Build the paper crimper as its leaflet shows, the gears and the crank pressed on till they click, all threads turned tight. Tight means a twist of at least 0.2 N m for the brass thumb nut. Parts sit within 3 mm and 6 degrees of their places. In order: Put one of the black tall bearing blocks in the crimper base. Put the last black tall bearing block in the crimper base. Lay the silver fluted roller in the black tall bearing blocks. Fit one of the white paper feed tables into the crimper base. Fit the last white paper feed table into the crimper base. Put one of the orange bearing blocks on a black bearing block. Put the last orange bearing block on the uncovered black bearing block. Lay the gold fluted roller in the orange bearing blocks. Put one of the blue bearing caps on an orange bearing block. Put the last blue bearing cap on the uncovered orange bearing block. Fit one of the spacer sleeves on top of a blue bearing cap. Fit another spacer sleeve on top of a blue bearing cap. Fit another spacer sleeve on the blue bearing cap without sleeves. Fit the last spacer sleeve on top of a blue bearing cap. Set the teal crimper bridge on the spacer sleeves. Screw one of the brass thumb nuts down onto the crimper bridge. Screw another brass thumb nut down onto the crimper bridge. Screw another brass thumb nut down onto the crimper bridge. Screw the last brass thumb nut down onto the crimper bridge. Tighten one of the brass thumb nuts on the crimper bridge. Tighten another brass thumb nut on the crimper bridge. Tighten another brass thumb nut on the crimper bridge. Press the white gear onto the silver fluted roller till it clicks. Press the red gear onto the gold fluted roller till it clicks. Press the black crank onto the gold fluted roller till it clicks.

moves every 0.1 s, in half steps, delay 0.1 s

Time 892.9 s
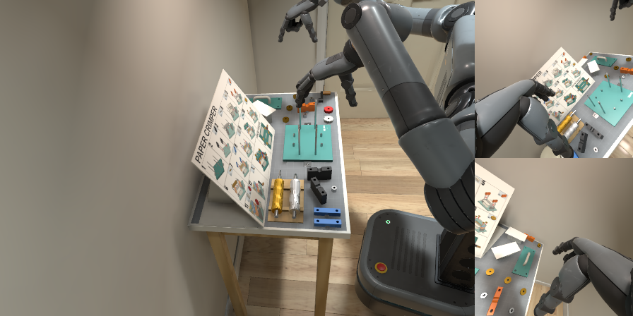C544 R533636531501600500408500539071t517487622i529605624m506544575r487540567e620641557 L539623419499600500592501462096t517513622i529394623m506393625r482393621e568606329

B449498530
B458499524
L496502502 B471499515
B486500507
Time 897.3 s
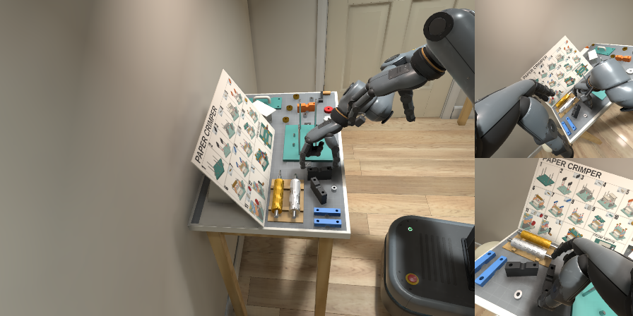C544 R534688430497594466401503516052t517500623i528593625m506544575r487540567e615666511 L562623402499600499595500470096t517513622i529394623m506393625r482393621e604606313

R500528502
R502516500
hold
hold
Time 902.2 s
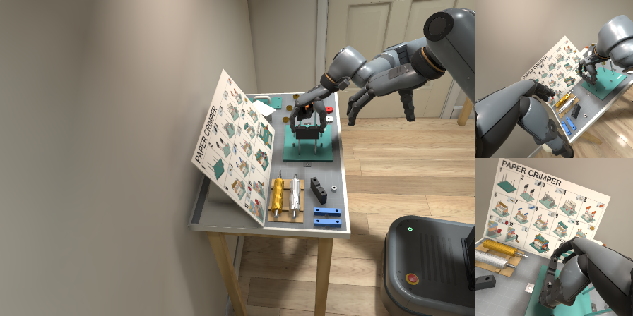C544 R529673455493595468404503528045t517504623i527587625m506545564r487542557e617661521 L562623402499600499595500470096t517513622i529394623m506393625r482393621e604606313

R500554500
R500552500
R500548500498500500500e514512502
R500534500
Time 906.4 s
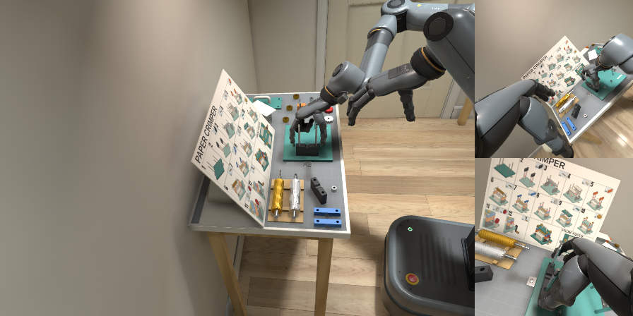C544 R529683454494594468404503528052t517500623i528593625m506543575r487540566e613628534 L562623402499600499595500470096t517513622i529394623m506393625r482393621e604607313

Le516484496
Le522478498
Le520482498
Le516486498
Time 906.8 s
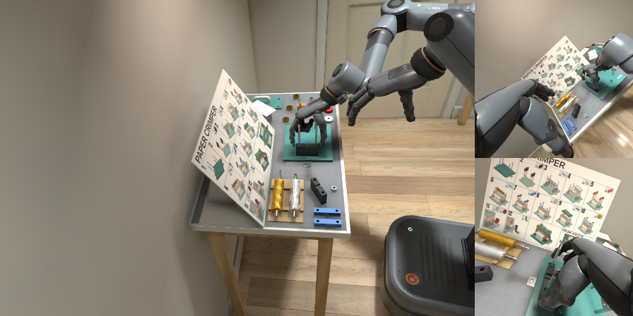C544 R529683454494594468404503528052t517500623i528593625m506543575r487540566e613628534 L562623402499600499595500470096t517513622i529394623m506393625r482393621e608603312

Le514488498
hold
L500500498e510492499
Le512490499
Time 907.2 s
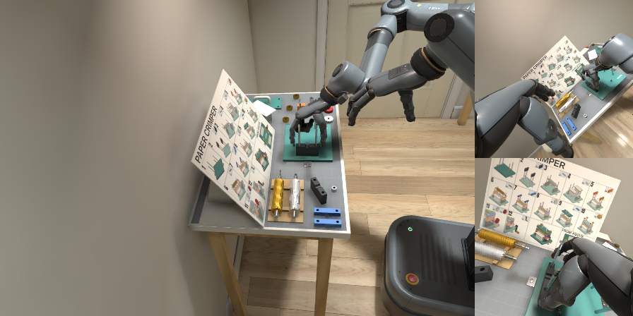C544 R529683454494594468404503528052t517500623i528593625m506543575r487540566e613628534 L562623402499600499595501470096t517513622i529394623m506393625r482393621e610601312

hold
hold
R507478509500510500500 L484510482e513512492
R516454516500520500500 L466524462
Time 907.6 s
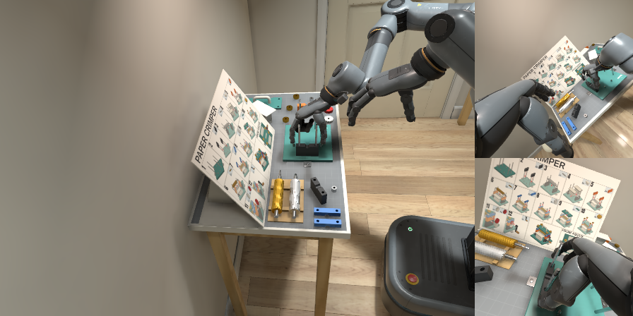C544 R529681455493594468405503531052t517500623i528593625m506543575r487540566e614627534 L560624401499600499595500470096t517513622i529394623m506393625r482393621e612601312

R524432513500528500500 L453536443
R528422503500534500500 L446540436
R524420483502536500500 L442546432
R520428460502536500500e459462460 L440546434
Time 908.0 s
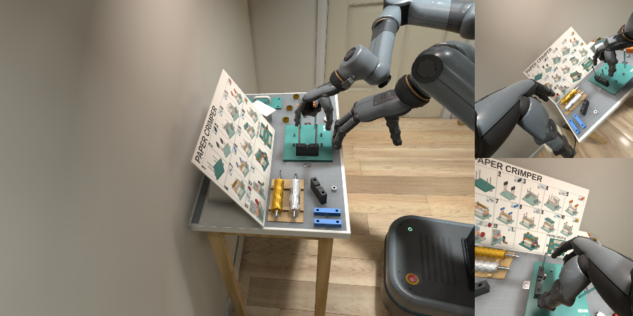C544 R534667457486594470413503550052t517500623i528593625m506543575r487540566e614623535 L551631389500600499595500470096t517513622i529394623m506393625r482393621e615609308

R513450436500536500500 L440544434
R507474419500536500500 L442542432
R500500411502536500500 L442544432
R496522412502536500500 L442544432
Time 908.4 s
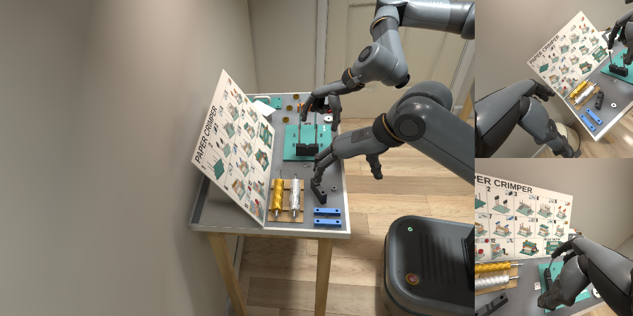C544 R536658442478594474430503571052t517500623i528593625m506543575r487540566e603618523 L538640374500600499595500470096t517513622i529394623m506393625r482393621e619618305

R495540418500536500500e454514391 L442544434e510510497
R494550424498536500500e466518393 L445540438e502504500
R492558432500536502500 L456532451
R491564439500534502500 L468522467500498502500e494516501
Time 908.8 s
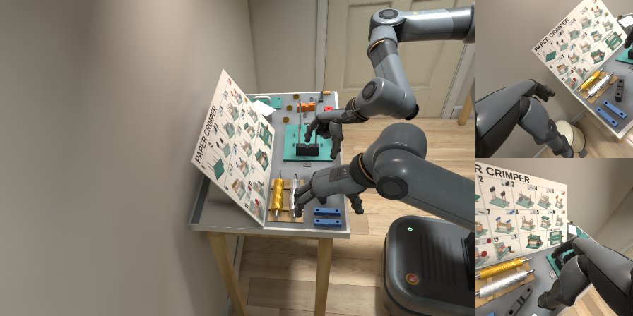C544 R534669424471594483455502589052t517500623i528593625m506543575r487540566e592622493 L525650359500600499595500470096t517513622i529394623m506393625r482393621e620621305

R492570445498534502500 L484512486e494520501
R492570451498534500500 L496504496500498500500
R496558464500528500500e508518425
R497542476500520500500e508498447
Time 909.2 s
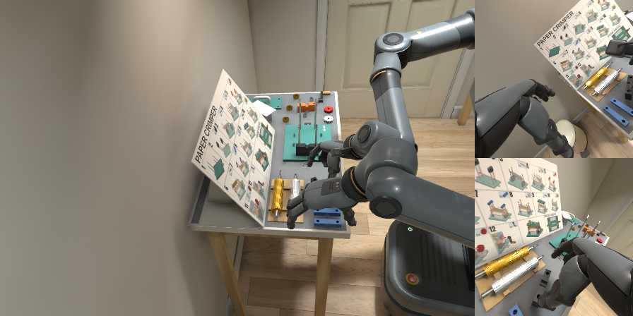C544 R532684413468594490477502597052t517500623i528593625m506543575r487540566e592629474 L523652357500600499596500471096t517513622i529394623m506393625r482393621e619623305

R499522490e503494473
R500506498
hold
hold
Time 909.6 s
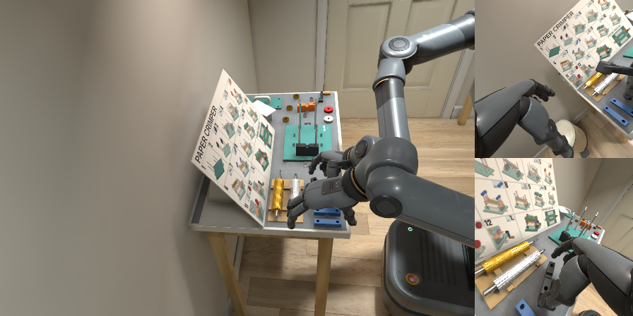C544 R532686412468594492482502598052t517500623i528593625m506543575r487540566e593629470 L523652357500600499596500471096t517513622i529394623m506393625r482393621e619623305

hold
hold
R500514502e500496500
R498530502e499490492
R498532502e501490494
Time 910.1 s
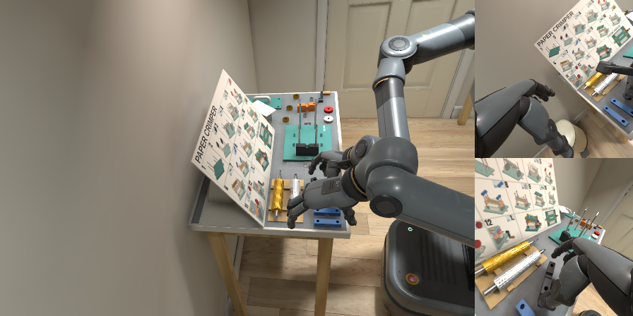C544 R532689412467594491481503598052t517500623i528593625m506543575r487540566e593628470 L523652357500600499596500471096t517513622i529394623m506393625r482393621e619623305

R500524500e502494496
R502514500e499498494
hold
hold
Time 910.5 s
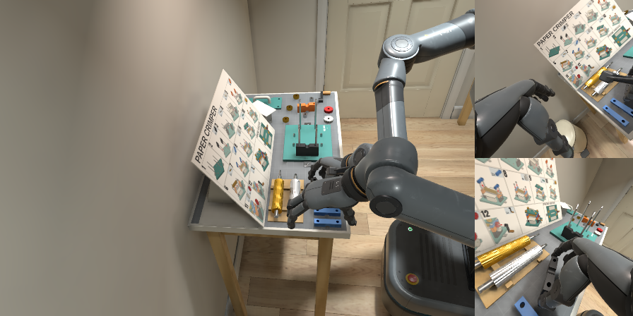C544 R532693412467594491481503598052t517500623i528593625m506543575r487540566e593627469 L523652357500600499596500471096t517513622i529394623m506393625r482393621e619623305

hold
Rt500507500i499494500
hold
Rt500507500i499494500
Rt500502500i500498500
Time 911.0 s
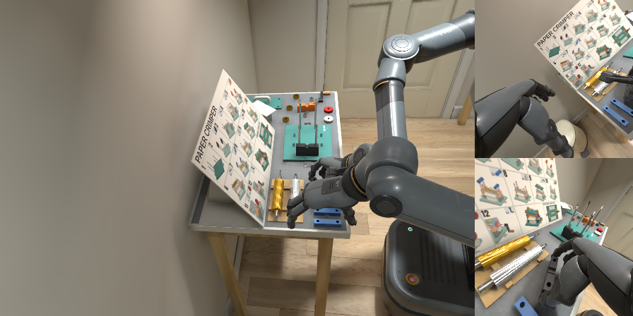C544 R532693412468594491481503598045t516504623i527589625m506543575r487540566e593627469 L523652357500600499596500471096t517513622i529394623m506393625r482393621e619623305

Rt501507501i500493501m500500499r500500499
Rt501512500i499488500m500500497r500500497
Rt501515500i499485500
Rm500500497r500500497
R500488502m500500497r500500497e498486502
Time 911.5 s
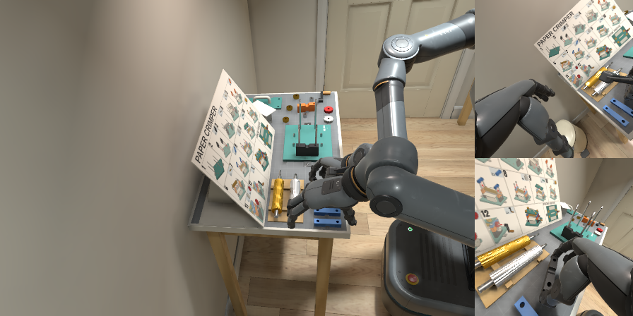C544 R532693412468594491481503598044t516505623i527588625m506544572r487540564e593627469 L523652357500600499596500471096t517513622i529394623m506393625r482393621e619623305

R500466502500498500500m500500497e497464506
R501440510500488500500m500500497r500500497e493444529
R501420526500476500500e493434563
R501414544500470500500t503514500m500500497r500500497
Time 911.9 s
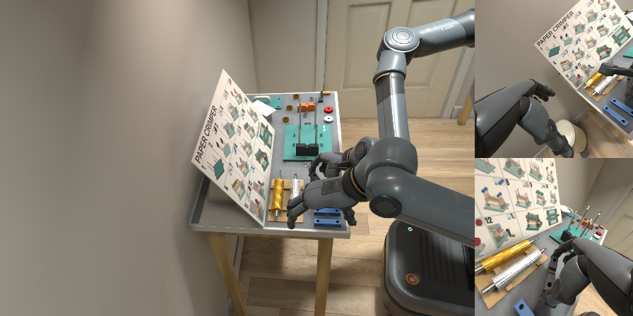C544 R532684413468594489475503597043t515506623i527588625m506544568r487541560e592616475 L523652357500600500596500471096t517513622i529394623m506393625r482393621e619623305

R501416560500466500500
R500424570500464500500e513460615
R501434578500464498500m500500497r500501499
R502442586500466498500
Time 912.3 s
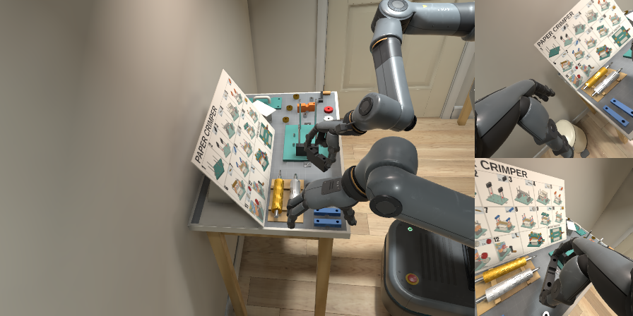C544 R532667426472594481451503587044t516505623i527588625m506544566r487540558e594607499 L523652357500600499596500471096t517513622i529394623m506393625r482393621e619623305

R502448590500466500500
R503456594500464500500m500501499r500501499
R503460596500464500500e568480605
R503466598500466500500e577484598
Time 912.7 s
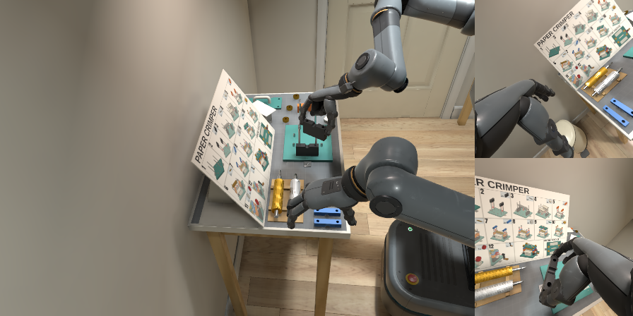C544 R533657443477594475432503573044t516505623i527588625m506544564r487542557e602604518 L523652357500600500596500471096t517513622i529394623m506393625r482393621e619623305

R501472600500466500500e585492591
R501478602502466498500e585498579
R502484604502464498500e586500567
R501496600500466500500e583504555
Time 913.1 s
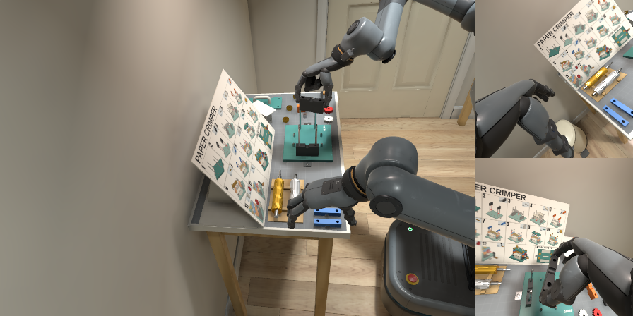C544 R534650468486594470414503550044t516505623i527588625m506545563r487542557e625602541 L523652357500600500596500471096t517513622i529394623m506393625r482393621e619623305

R501510595500468500500e575504544
R500522574500472500500
R499534546500480500500
R498532520500488500500
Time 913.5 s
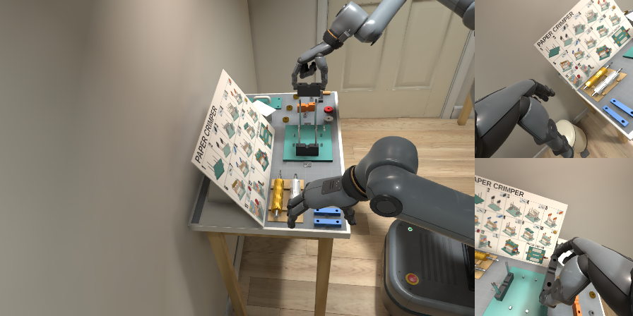C544 R534653486492594467405503530044t516505623i527588625m506545563r487542557e636604548 L523652357500600499596500471096t517513622i529394623m506393625r482393621e619623305

hold
R500502500
hold
hold
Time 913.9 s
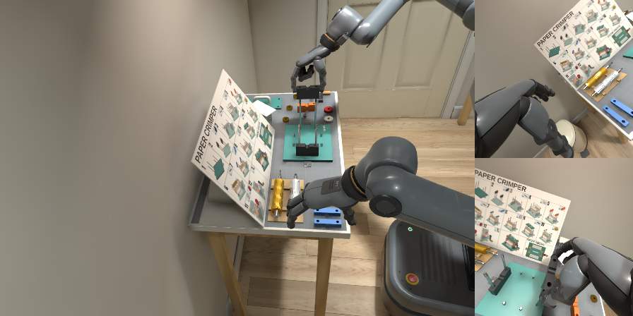C544 R534657487494594467404503526044t516505623i527588625m506545563r487542557e637604548 L523652357500600499596500471096t517513622i529394623m506393625r482393621e619623305

hold
R500506498
R500512498500502502500
R500514498
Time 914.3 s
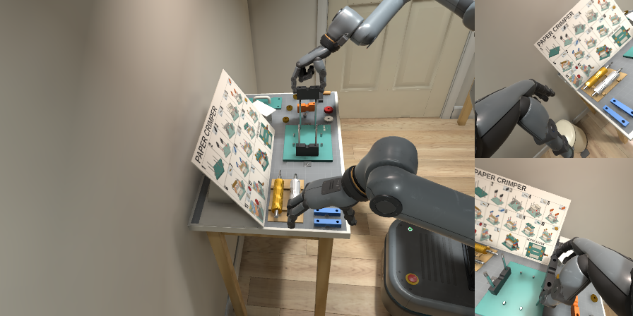C544 R534658487493594467404502527044t516505623i527588625m506545563r487542557e637605548 L523652357500600499596500471096t517513622i529394623m506393625r482393621e619623305

R500512500
R500506500
hold
hold
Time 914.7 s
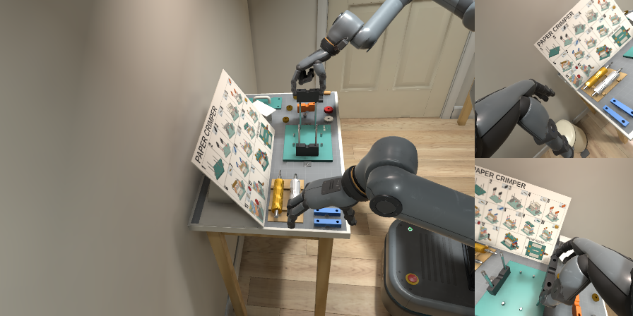C544 R534660487493594467404502527044t516505623i527588625m506545563r487542557e636606548 L523652357500600499596500471096t517513622i529394623m506393625r482393621e619623305

R500520500
R500542500
R500556500
R500554500
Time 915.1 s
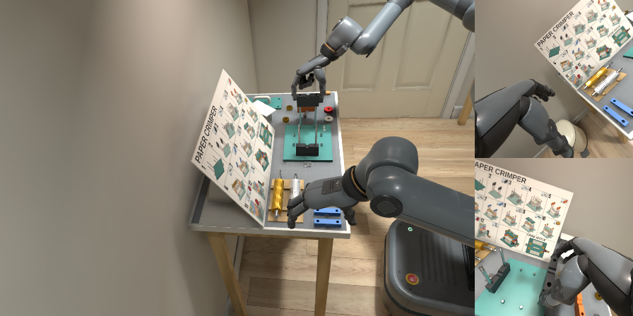C544 R534665487493594467404502527044t516505623i527588625m506545563r487542557e636608548 L523652357500600499596500471096t517513622i529394623m506393625r482393621e619623305

R500556500
R500556500e492522499
R500554502
R500552500
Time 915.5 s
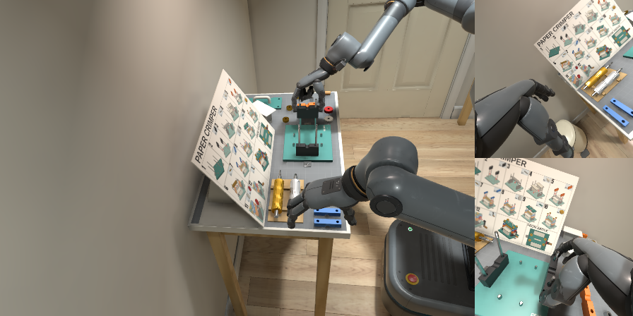C544 R534679487493594467404502527044t516505623i527588625m506545563r487542557e634615548 L523652357500600499596500471096t517513622i529394623m506393625r482393621e619623305

R500552500
R500548500
R500536500
R500522502
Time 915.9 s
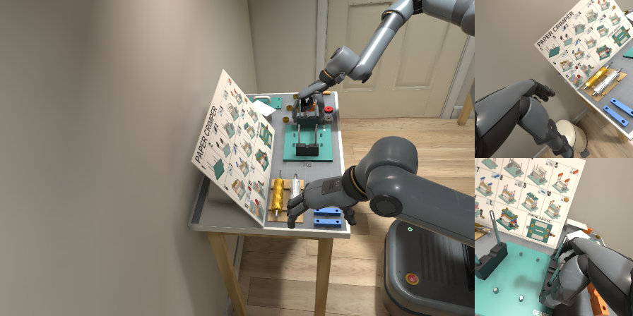C544 R534689487493594467404502527044t516505623i527588625m506545563r487542557e633620548 L523652357500600499596500471096t517513622i529394623m506393625r482393621e619623305

R500510500
hold
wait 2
Rt501507500i499493500
Rt500501500i500500501
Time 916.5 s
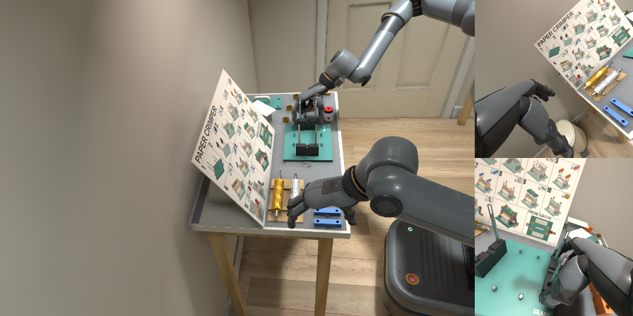C544 R534690487493594467404502527045t516504623i527588625m506545563r487542557e632622548 L523652357500600499596500471096t517513622i529394623m506393625r482393621e619623305

Rt500499500i500501500
Rt500499500i500502500
Rt500498500i500502499
Rt500497500i500503500
Rt500497500
Rm500499502r500499502
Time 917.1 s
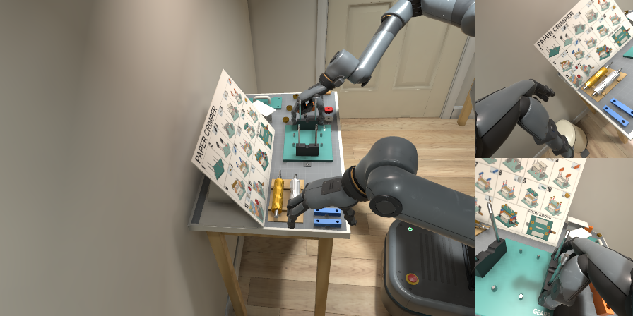C544 R534691487493594467404502527051t516501623i528592625m506545563r487542557e632622548 L523652357500600499596500471096t517513622i529394623m506393625r482393621e619623305

Rm500500506r500499505
Rm500500506r500499505
R500488500m500500506r500499506
R502466502m500500506r500499505
R506452513
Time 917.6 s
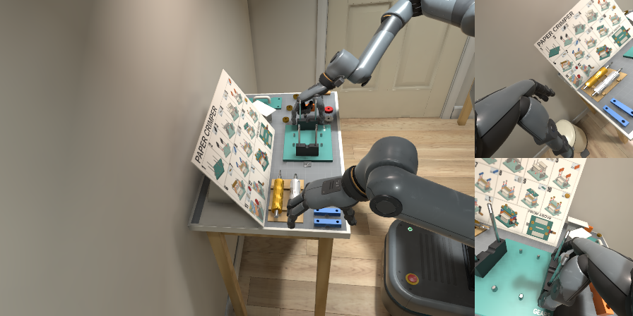C544 R534690487493594467404502527052t516500623i528593625m506544569r487541562e632621548 L523652357500600499596500471096t517513622i529394623m506393625r482393621e619623305

R510452531m500500503r500500502e527460511
R513460541m500500502r500500501
R513472543r500500501
R510484531
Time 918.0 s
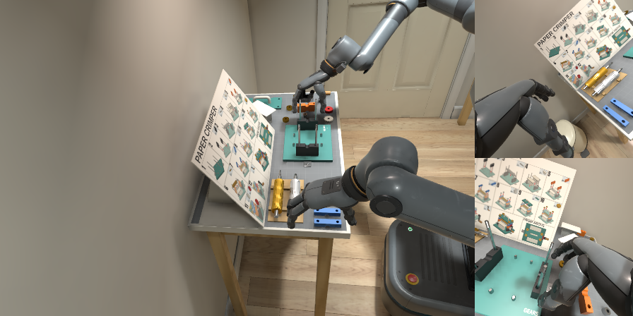C544 R535680492492594467404502528051t516500623i528593625m506544574r487540566e638614550 L523652357500600499596500471096t517513622i529394623m506393625r482393621e619623305

R506492513
hold
hold
hold
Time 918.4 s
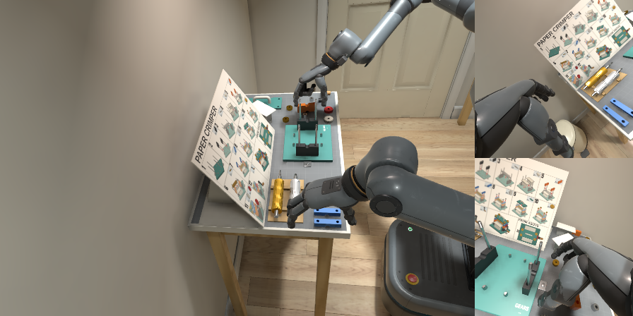C544 R537678496493594467404502527051t516500623i528593625m506544575r487540566e641612551 L523652357500600499596500471096t517513622i529394623m506393625r482393621e619623305

Rt501499500i500501500m500500501
Rt501496500i500504500m500501511r500499505
Rt500492500i501509500m500510532r500503526
Rt500489499i501509499m500538546r498529550
Rt500491498i501509498m500560537r496557549
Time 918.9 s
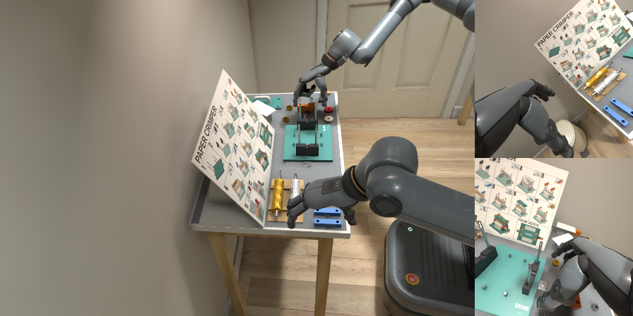C544 R537678497493594467404502527058t517496623i528597625m506544587r487539574e641612551 L523652357500600499596500471096t517513622i529394623m506393625r482393621e619623305

Rm500553518r495558529
Rm500527502r497537508
Rt500499500m500511499r498517498
Rr499510498
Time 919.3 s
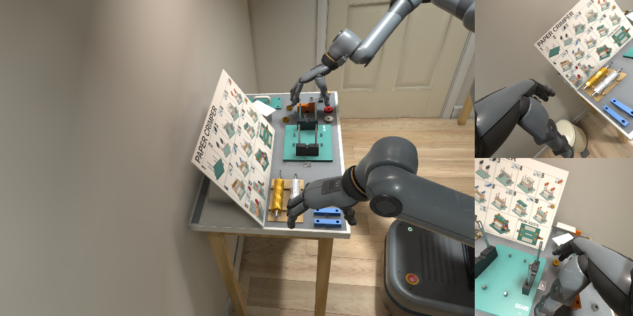C544 R537678496493594467404502527096t517488622i529604624m506603625r483597623e641612551 L523652357500600499596500471096t517513622i529394623m506393625r482393621e619623305

hold
hold
hold
R498472496t500505502i499495501m500494501r501494500
